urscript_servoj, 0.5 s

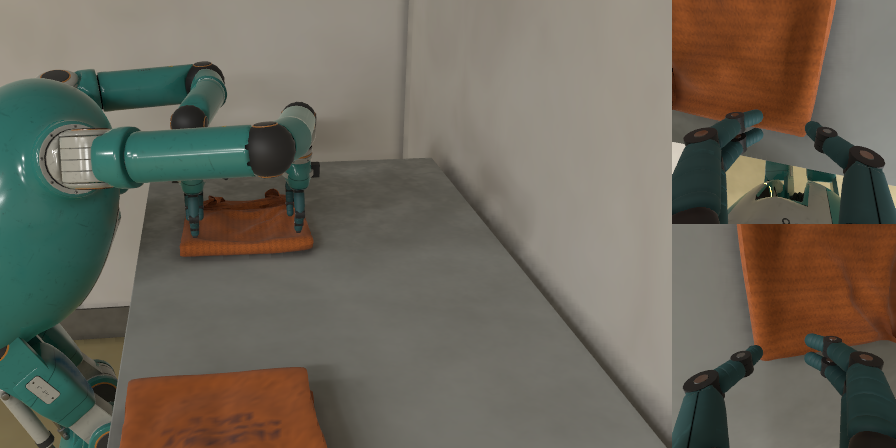R joints 110 65 -79 105 98 -73 -11, 514 -119 73, 5 18 -98, 26 95 19, 46, tips 0 -32 145, 12 31 146, -12 31 147. L joints 119 21 -76 112 -85 98 12, 304 -59 72, 4 18 -98, -25 -95 -19, 46, tips 0 32 145, 12 -31 146, -12 -31 146. Torso joints 391. Base. Camera -100 -1732 763, 37 85 -38, 92 -40 1
servoj([1.9257, 1.1270, -1.3840, 1.8306, 1.7123, -1.2794, -0.1860]) # right
rq_move(162) # right
set_thumb([0.000, -0.032, 0.145]) # right
set_index([0.012, 0.031, 0.146]) # right
set_middle([-0.012, 0.031, 0.147]) # right
servoj([2.0841, 0.3582, -1.3324, 1.9557, -1.4769, 1.7059, 0.2161]) # left
rq_move(162) # left
set_thumb([0.000, 0.032, 0.145]) # left
set_index([0.012, -0.031, 0.146]) # left
set_middle([-0.012, -0.031, 0.146]) # left
set_torso([0.391])
set_base([0.000, 0.000, 0.0000])

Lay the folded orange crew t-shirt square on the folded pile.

servoj([1.8865, 1.1662, -1.3901, 1.8586, 1.6918, -1.2556, -0.2064]) # right
rq_move(161) # right
set_index([0.012, 0.031, 0.147]) # right
servoj([2.0728, 0.3037, -1.3574, 1.9127, -1.5091, 1.6865, 0.2224]) # left
rq_move(161) # left
set_index([0.012, -0.032, 0.146]) # left
set_middle([-0.012, -0.032, 0.146]) # left
